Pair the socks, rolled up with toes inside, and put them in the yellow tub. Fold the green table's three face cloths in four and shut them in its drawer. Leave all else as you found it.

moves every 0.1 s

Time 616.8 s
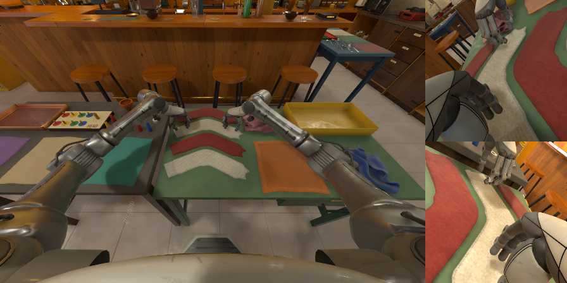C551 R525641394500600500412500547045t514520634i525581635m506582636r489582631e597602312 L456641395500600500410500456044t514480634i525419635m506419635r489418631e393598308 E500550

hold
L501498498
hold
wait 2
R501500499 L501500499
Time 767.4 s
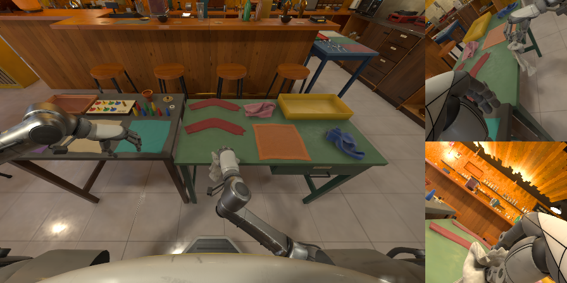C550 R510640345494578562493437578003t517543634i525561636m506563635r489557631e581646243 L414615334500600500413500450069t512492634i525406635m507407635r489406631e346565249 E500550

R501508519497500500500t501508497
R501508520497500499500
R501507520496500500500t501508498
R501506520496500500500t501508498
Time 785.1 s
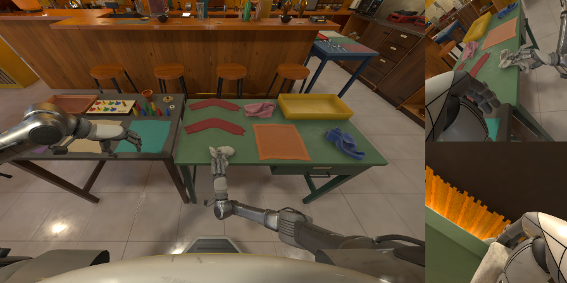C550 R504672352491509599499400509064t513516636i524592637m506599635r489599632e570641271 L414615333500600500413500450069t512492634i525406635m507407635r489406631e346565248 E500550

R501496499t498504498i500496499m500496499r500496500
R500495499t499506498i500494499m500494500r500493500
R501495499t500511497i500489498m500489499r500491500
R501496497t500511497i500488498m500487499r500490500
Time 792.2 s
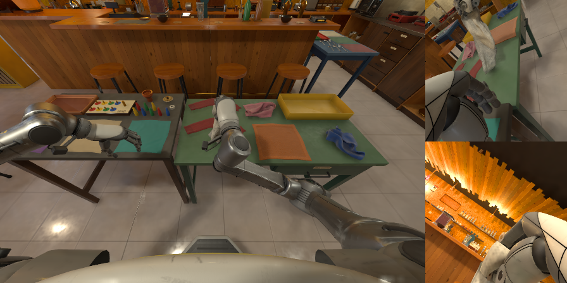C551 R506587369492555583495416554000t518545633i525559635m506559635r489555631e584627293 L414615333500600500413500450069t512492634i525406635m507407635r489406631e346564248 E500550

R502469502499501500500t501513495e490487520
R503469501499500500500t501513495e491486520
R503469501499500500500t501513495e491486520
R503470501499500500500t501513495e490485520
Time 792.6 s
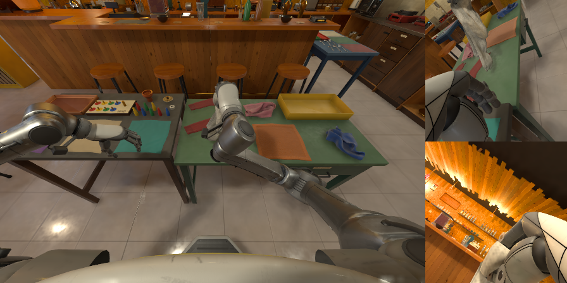C551 R506575370492556582495417556000t518545633i525559635m506559635r489555631e580621301 L414615333500600500413500450069t512492634i525406635m507407635r489406631e346565248 E500550

R502473500499500500500t501513495e491486518
R502478499t501513495
R502483499t501513495
R502488498500500500500t501513495
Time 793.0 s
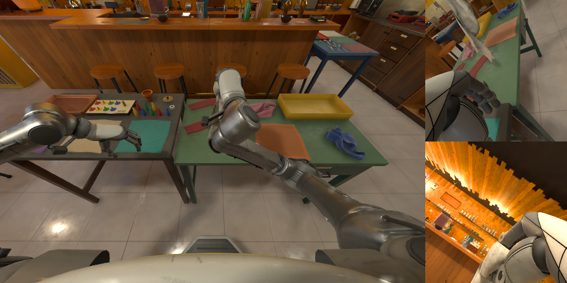C551 R507566371492557582494418557000t518545633i525559635m506559635r489555631e577616307 L414615333500600500413500450069t512492634i525406635m507407635r489406631e346564248 E500550

Rt501513495
Rt501513495
Rt501513495
Rt501513495
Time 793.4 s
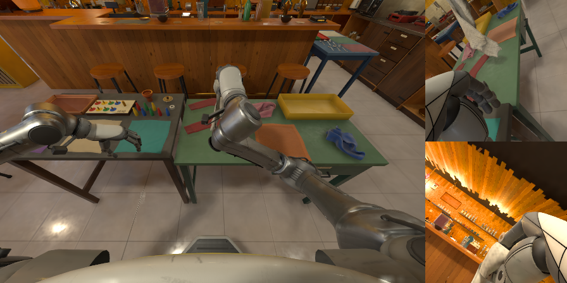C551 R507565371492557582494418557000t518545633i525559635m506559635r489555631e577616308 L414615333500600500413500450069t512492634i525406635m507407635r489406631e346564248 E500550

Rt501513495
R501499499t501513495
Rt501513495
Rt501513495
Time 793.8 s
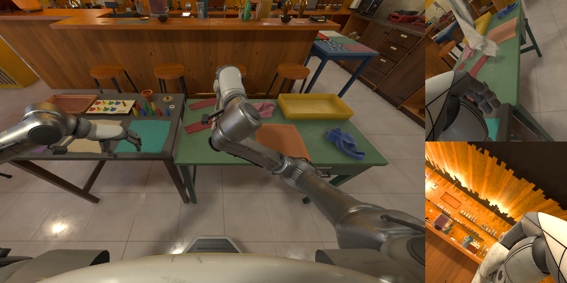C551 R507565371492557582494418557000t518545633i525559635m506559635r489555631e577616308 L414615333500600500413500450069t512492634i525406635m507407635r489406631e346564248 E500550

Rt501513495
Rt501513495
Rt501513495
Rt501513495
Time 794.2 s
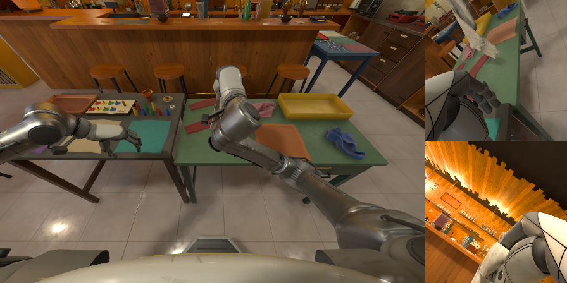C551 R507565371492557582494418557000t518545633i525559635m506559635r489555631e577616308 L414615333500600500413500450069t512492634i525406635m507407635r489406631e346564248 E500550

Rt501513495
Rt501513495
Rt501513495
Rt501513495
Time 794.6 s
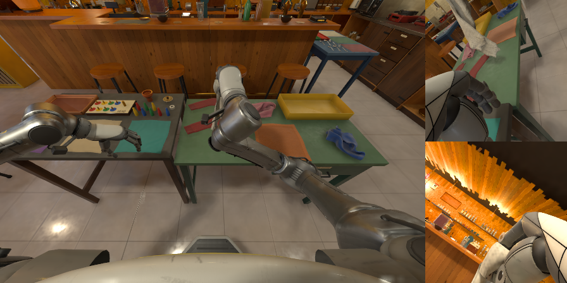C551 R507565371492557582494418557000t518545633i525559635m506559635r489555631e577616308 L414615333500600500413500450069t512492634i525406635m507407635r489406631e346564248 E500550

Rt501513495
Rt501513495
Rt501513495
Rt501513495
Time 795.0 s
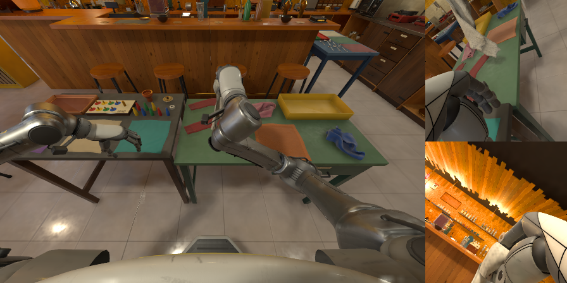C551 R507565371492557582494418557000t518545633i525559635m506559635r489555631e577616308 L414615333500600500413500450069t512492634i525406635m507407635r489406631e346564248 E500550

Rt501513495
Rt501513495
Rt501513495
Rt501513495
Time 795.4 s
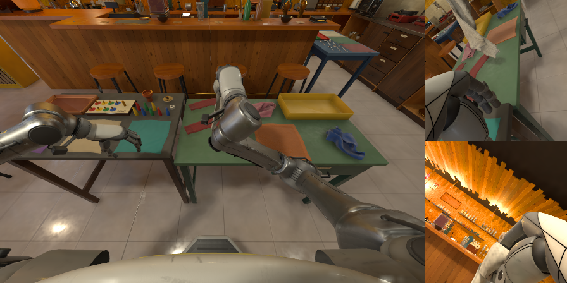C551 R507565371492557582494418557000t518545633i525559635m506559635r489555631e577616308 L414615333500600500413500450069t512492634i525406635m507407635r489406631e346564248 E500550

Rt501513495
Rt501513495
Rt501513495
Rt501513495
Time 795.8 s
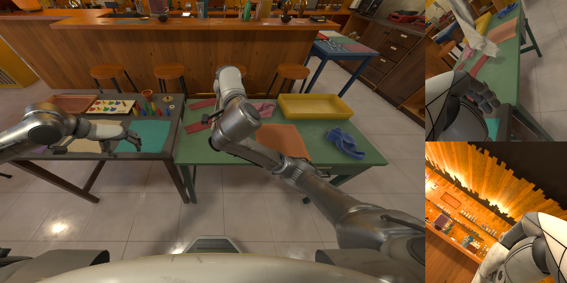C551 R507565371492557582494418557000t518545633i525559635m506559635r489555631e577616308 L414615333500600500413500450069t512492634i525406635m507407635r489406631e346564248 E500550

Rt501513495
Rt501513495
R501499497t501513495
R500500494500501500500t501513495
R499501489t501513495
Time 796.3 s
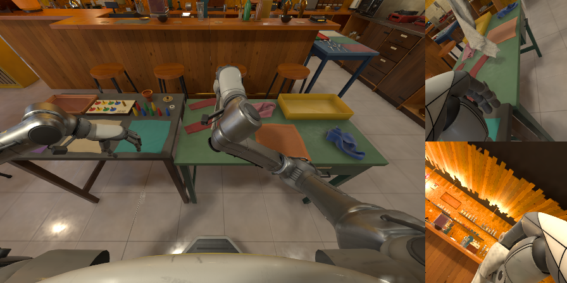C551 R507565370493557582495418557000t518545633i525559635m506559635r489555631e576616308 L414615333500600500413500450069t512492634i525406635m507407635r489406631e346564248 E500550

R498501484500502500500t501513495
R498503479500502500500t501513495
R498505476500503500500t501513495e490506496
R498507475499503500500t501513495e491507495
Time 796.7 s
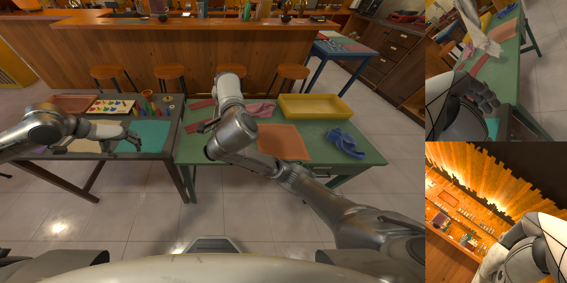C551 R506566362495557582496418557000t518545633i525559635m506559635r489555631e573619306 L414615333500600500413500450069t512492634i525406635m507407635r489406631e346564248 E500550

R499509475499503500500t501513495e490508493
R499510476500503500500t501513495e491510491
R500510478500503500500t501513495e492510491
R500511479500503500500t501513495e494510490
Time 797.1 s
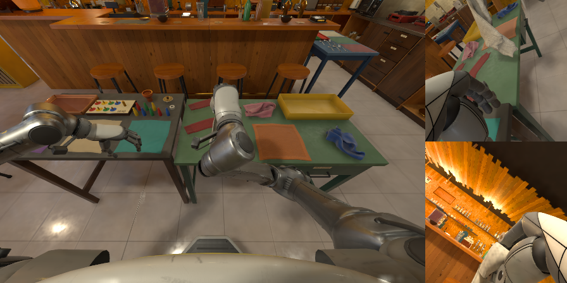C551 R505571353499557582499418557000t518545633i525559635m506559635r489555631e569622303 L414615333500600500413500450069t512492634i525406635m507407635r489406631e346565248 E500550

R501514481t501513495e499510488
R503516482t501513495e502513483
R505518482t501513495e502520474
R506520482t501513495e503522468
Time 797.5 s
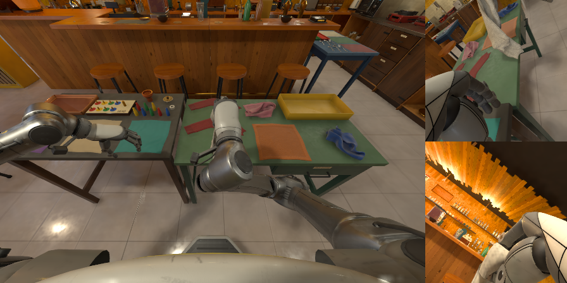C551 R506577345500557582500418557000t518545633i525559635m506559635r489555631e569629295 L414615333500600500413500450069t512492634i525406635m507407635r489406631e346565248 E500550

R506522483t501513495
R507523485t501513495
R508524488t501513495
R509523490t501513495
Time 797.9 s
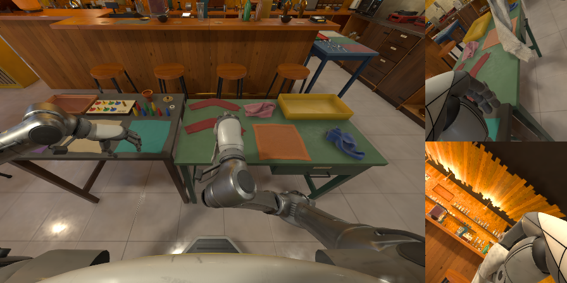C550 R508587340500557582500418557000t518545633i525559635m506559635r489555631e575635284 L414615333500600500413500450069t512492634i525406635m507407635r489406631e346565248 E500550

R509522493499500500500t501513495e523505482
R510521494499499500500t501513495e524502484
R511521496499499500500t501513495e525501484
R512521496499499500500t501513495e526500484
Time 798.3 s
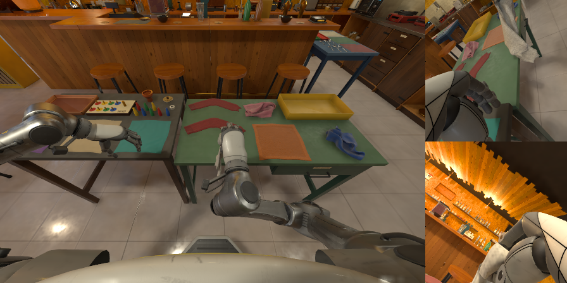C550 R512596337499558581499419558000t518545633i525559635m506559635r489555631e585637276 L414615333500600500413500450069t512492634i525406635m507407635r489406631e346565248 E500550

R514520496498498500500t501513495
R515520496t501513495
R516520497499499501500t501513495
R517520497499499501500t501513495
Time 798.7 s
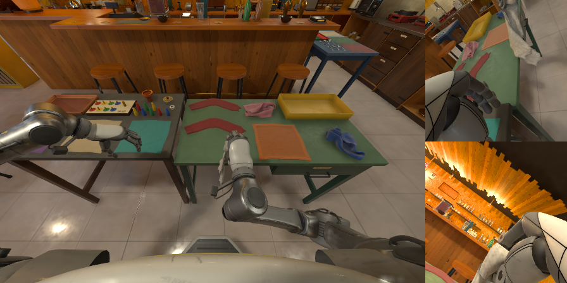C550 R517605336498560580498420560000t518545633i525559635m506559635r489555631e596636268 L414615333500600500413500450069t512492634i525406635m507407635r489406631e346565248 E500550

R518520497499498500500t501513495e531491485
R518521498t501513495e530489486
R518521498499499500500t501513495e528488486
R517521498499499500500t501513495
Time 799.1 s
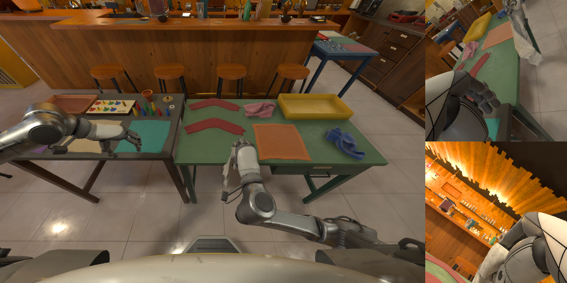C550 R524614336496561579497420561000t518545633i525559635m506559635r489555631e608632262 L414615333500600500413500450069t512492634i525406635m507407635r489406631e345565248 E500550

R516521498499498500500t501513495
R516521499498498500500t501513495
R516521499498498500500t501513495
R515521499498498500500t501513495
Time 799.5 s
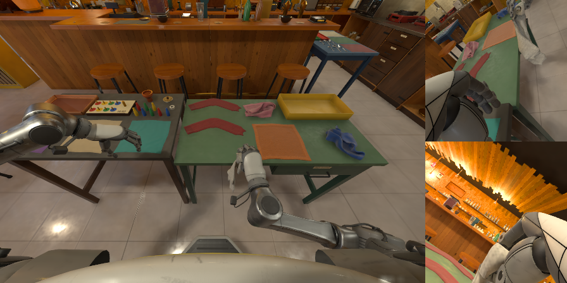C550 R530623336494562578495422562000t518545633i525559635m506559635r489555631e617627255 L414615334500600500413500450069t512492634i525406635m507407635r489406631e345565248 E500550

R514521499498498500500t501513495e518487494
R514521499497498500500t501513495
R514521500497498500500t501513495
R513520499498497500500t501513495
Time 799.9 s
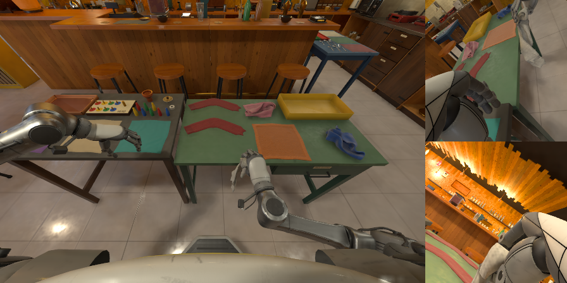C550 R536632336492565575493424565000t518545633i525559635m506559635r489555631e624621252 L414615333500600500413500450069t512492634i525406635m507407635r489406631e345565248 E500550

R511517499498497500500t501513495
R510515499498498499500t501513495
R508511500t501513495
R505507499499499500500t501513495
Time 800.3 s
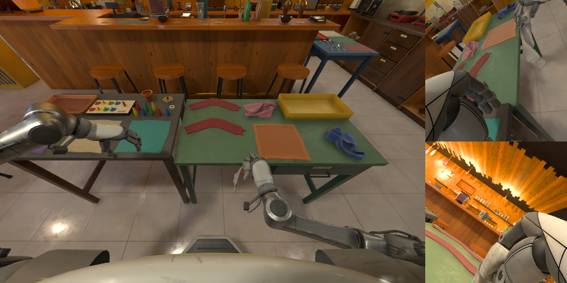C550 R539639336490567574491426566000t518545633i525559635m506559635r489555631e628618250 L414615334500600500413500450069t512492634i525406635m507407635r489406631e345565249 E500550

Rt501513495
R501500499t501513495
Rt501513495
Rt501513495
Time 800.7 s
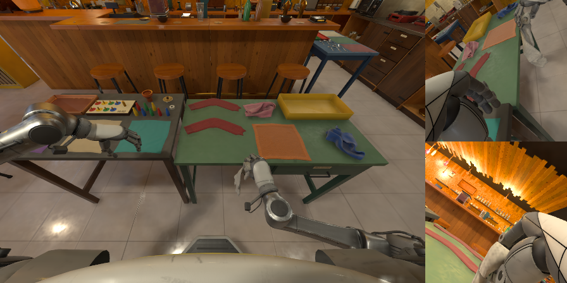C550 R540640336489567573490426567000t518545633i525559635m506559635r489555631e629617249 L414615334500600500413500450069t512492634i525406635m507407635r489406631e345565249 E500550

Rt501513495
Rt501513495
Rt501513495
Rt501513495
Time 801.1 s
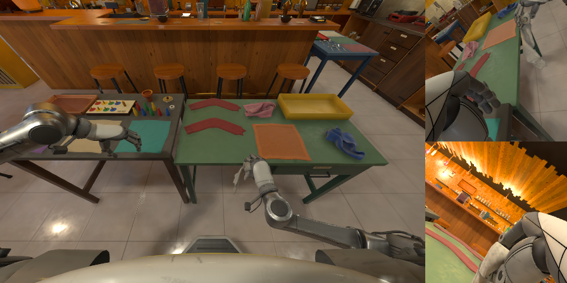C550 R540640336489567573490426567000t518545633i525559635m506559635r489555631e629617249 L414615334500600500413500450069t512492634i525406635m507407635r489406631e345565249 E500550

Rt501513495
R501501501t501513495e501498505
R500503504499499500500t501513495
R500506507498498499500t501513495
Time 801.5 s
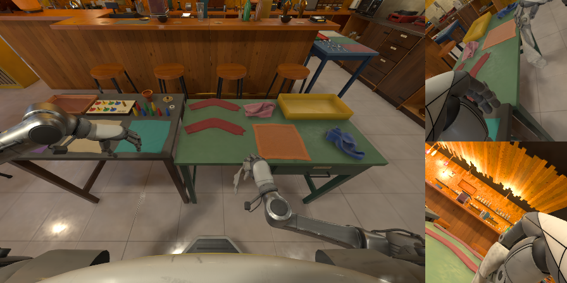C550 R540640337489568573490426567000t518545633i525559635m506559635r489555631e629617251 L414615334500600500413500450069t512492634i525406635m507407635r489406631e345565249 E500550

R500507509497497499500t501513495
R500508511497497499500t501513495
R499509513496497499500t501513495
R498509513496496499500t501513495
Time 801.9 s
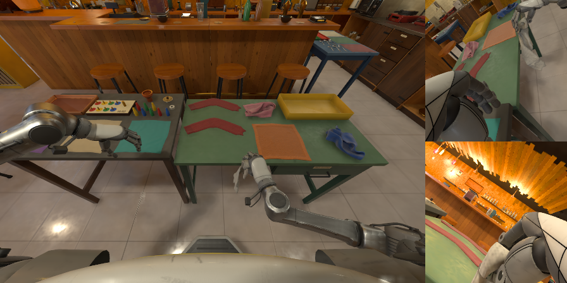C550 R539644341487571569486430570000t518545633i525559635m506559635r489555631e629616255 L414615334500600500413500450069t512492634i525406635m507407635r489406631e345565249 E500550

R497508514496496500500t501513495
R497507514496496500500t501513495
R497506514496496499500t501513495e500493518
R497505514496495498500t501513495
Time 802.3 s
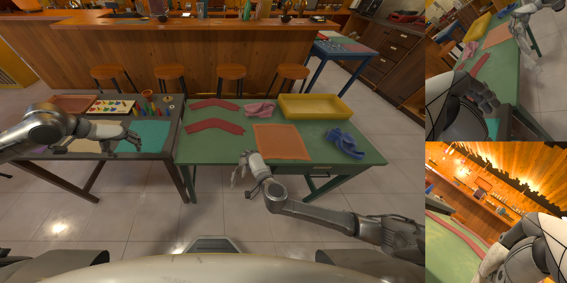C550 R537648347484575564481434573000t518545633i525559635m506559635r489555631e629614260 L414615333500600500413500450069t512492634i525406635m507407635r489406631e345565248 E500550

R497504515496494499500t501513495
R496503515496493499500t501513495
R495503515496492499500t501513495
R494503516496492498500t501513495
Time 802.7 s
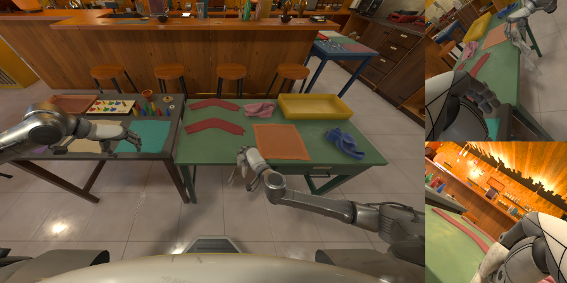C550 R535650353479579558473439574000t518545633i525559635m506559635r489555631e630610267 L414615333500600500413500450069t512492634i525406635m507407635r489406631e345565248 E500550

R494503516496492498500t501513495
R493502515496492499500t501513495
R493501515496493499500t501513495
R492500515496493498500t501513495e497487524
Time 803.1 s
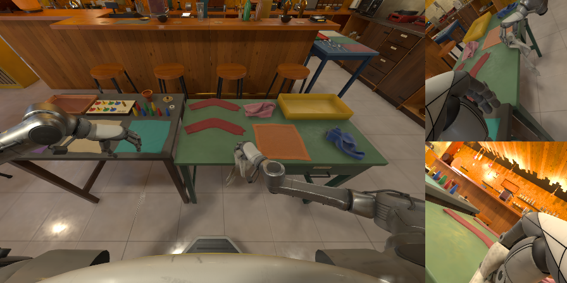C551 R532652360475583550463444574000t518545633i525559635m506559635r489555631e629607275 L414615333500600500413500450069t512492634i525406635m507407635r489406631e345565248 E500550

R491500514497492498500t501513495e497486524
R491500514497492499500t501513495
R491500513497493499500t501513495
R490500513498493498500t501513495
